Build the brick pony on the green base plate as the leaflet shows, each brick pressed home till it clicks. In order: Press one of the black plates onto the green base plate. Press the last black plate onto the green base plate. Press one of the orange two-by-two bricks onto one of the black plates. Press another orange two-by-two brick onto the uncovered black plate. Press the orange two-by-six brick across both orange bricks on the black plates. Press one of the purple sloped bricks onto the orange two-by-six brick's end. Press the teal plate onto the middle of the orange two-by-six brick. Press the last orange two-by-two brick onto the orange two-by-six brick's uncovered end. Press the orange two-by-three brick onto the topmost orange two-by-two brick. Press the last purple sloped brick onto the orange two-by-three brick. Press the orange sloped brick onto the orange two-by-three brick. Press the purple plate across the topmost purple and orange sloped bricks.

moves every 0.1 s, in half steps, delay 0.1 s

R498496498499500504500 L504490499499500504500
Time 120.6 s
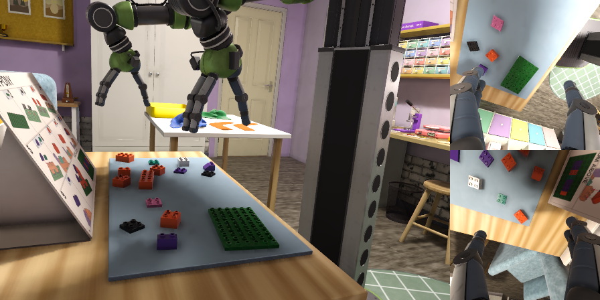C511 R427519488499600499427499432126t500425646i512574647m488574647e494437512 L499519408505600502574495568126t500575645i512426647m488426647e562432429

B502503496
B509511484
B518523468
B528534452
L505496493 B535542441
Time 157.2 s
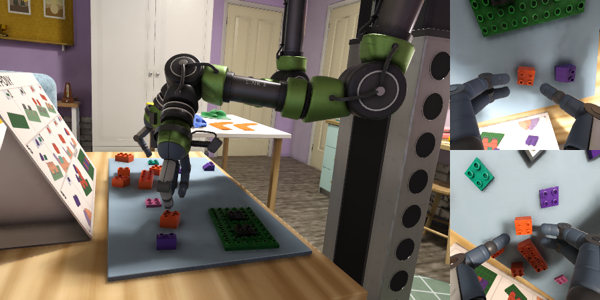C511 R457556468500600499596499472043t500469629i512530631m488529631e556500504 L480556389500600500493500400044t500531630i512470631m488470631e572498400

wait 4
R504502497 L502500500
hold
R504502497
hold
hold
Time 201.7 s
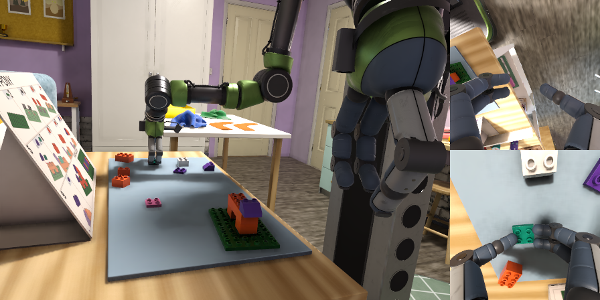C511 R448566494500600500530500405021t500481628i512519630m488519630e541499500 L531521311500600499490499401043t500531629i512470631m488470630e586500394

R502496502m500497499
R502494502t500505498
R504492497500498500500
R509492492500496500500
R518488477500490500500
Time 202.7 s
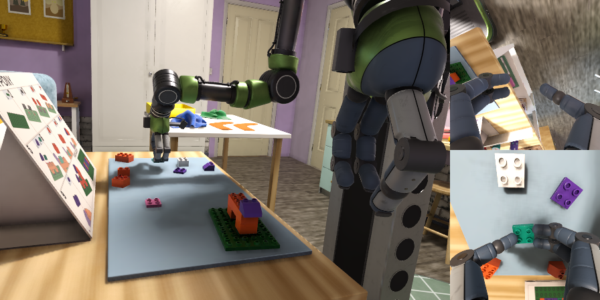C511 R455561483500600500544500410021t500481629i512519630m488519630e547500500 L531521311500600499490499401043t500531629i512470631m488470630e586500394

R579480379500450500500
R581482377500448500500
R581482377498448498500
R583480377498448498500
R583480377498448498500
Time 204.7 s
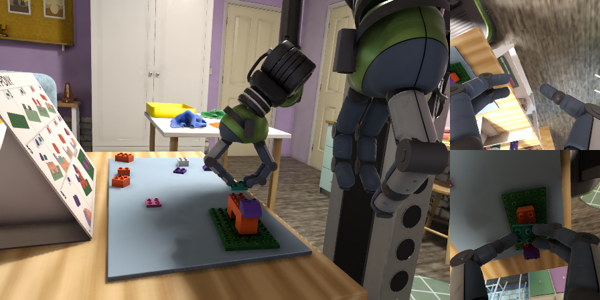C511 R511547393500600500598500518021t500481629i512519630m488519630e549498483 L531521311500600499490499401043t500531629i512470631m488470630e586500394

R512508488
hold
hold
hold
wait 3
R503500504
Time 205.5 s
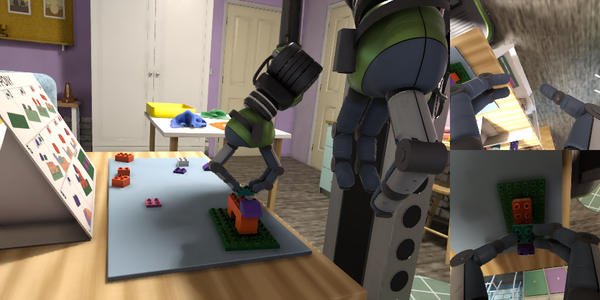C511 R513548390500600500597500523021t500481629i512519630m488519630e549497481 L531521311500600499490499401043t500531629i512470631m488470630e586500394

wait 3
R502512502498500502500
R502524502499500504500
R504528501
R502524502
R503522504
R503520504
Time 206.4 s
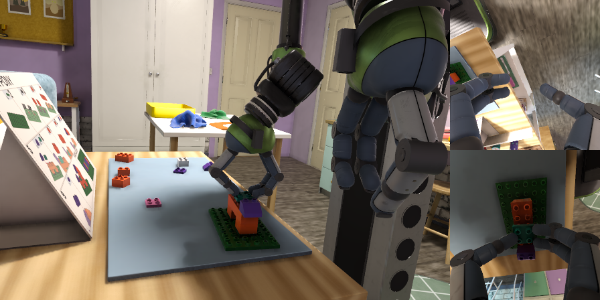C511 R513551390498600500597502522021t500481629i512519630m488519630e549497481 L531521311500600499490499401043t500531629i512470631m488470630e586500394

R503520504t500506497m500497500
R503522504
R503522504
hold
Rt500503499i500497500m500498500
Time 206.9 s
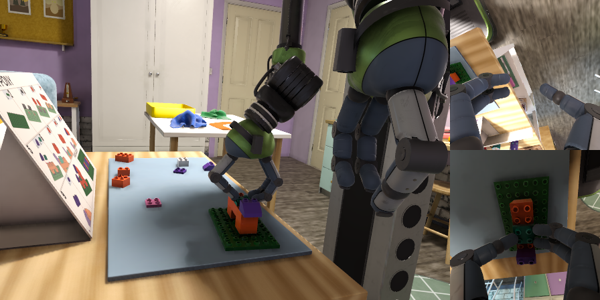C511 R513553390498600499597502522021t500481628i512520630m488520630e549497481 L531521311500600499490499401043t500531629i512470631m488470630e586500394

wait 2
R505508503
R505502503t500502499
Rt500501500i500499500m500499500
R503502504t500499500i500501500m500501500
Rt500498500i500503500m500503500
Rt500496500i500504500m500504500
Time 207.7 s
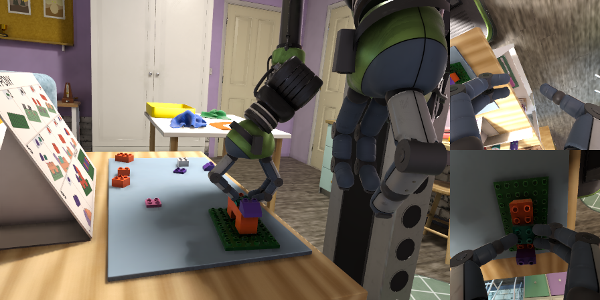C511 R513553390498600500597502522022t500481628i512520630m488520630e549497481 L531521311500600499490499401043t500531629i512470631m488470630e586500394

Rt500495500i500505500m500505500
Rt500493501i500505500m500505500
Ri500504500m500504500
Rt500496501
Rt500498501
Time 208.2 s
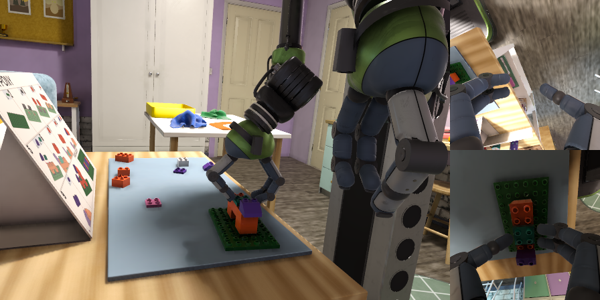C511 R513554390498600500597502522036t500473628i512526630m488526630e549497481 L531521311500600499490499401043t500531629i512470631m488470630e586500394

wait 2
R502494502t500497500i500503500m500503500
R502488502
R495478507500502500500
R486470514500504500500
R466468528500508500500
R444468542500512500500
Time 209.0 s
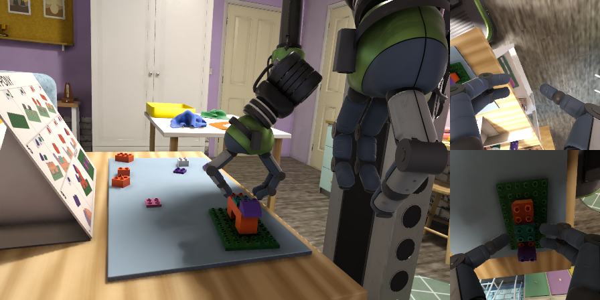C511 R512551390498600500598502522043t500469629i512529630m488529630e549497481 L531521311500600499490499401043t500531629i512470631m488470630e586500394

R418480558500516500500
R398490570500520500500
R388504580500522500500
R382510584500524500500
R378516585500524500500
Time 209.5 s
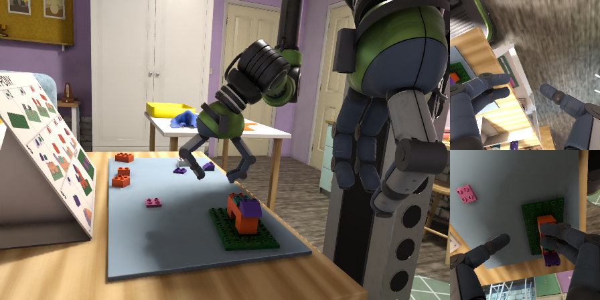C511 R497547400499600500599501512043t500469629i512529630m488529630e547498486 L531521311500600499490499401043t500531629i512470631m488470630e586500394

R377516587500524500500
R377520587500524500500
R379520587500524500500
R378520585500526500500
R378520585500526502500
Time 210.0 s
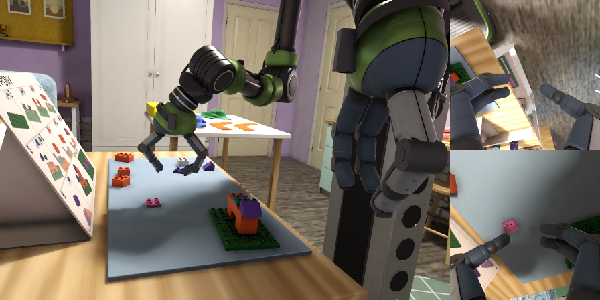C511 R473550416500600500600500496043t500469629i512529630m488529630e544498489 L531521311500600499490499401043t500531629i512470631m488470630e586500394

R378518585500526502500
R382518583500524502500
R393516577500520500500
R408514566500518500500
R431512550500514500500
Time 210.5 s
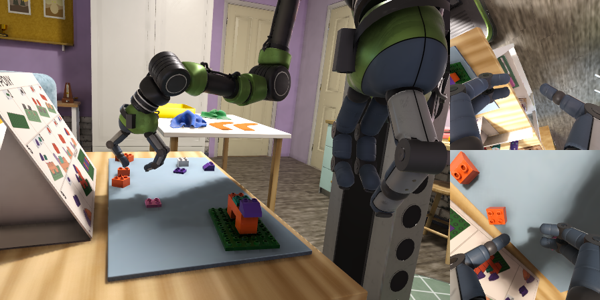C511 R450553432500600500598500480043t500469629i512529630m488529630e536497488 L531521311500600499490499401043t500531629i512470631m488470630e586500394

R455508534500510502500
R477504520
hold
hold
hold
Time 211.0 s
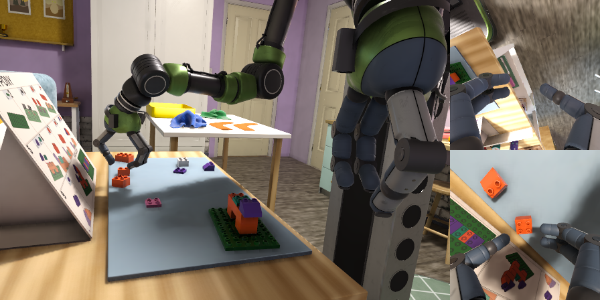C511 R441555438500600500596500473043t500469629i512529630m488529630e532496487 L531521311500600499490499401043t500531629i512470631m488470630e586500394

R500502502
hold
R502504502
R502514502
R502528502
R502542502
R502550502t500504500i500496500m500496500
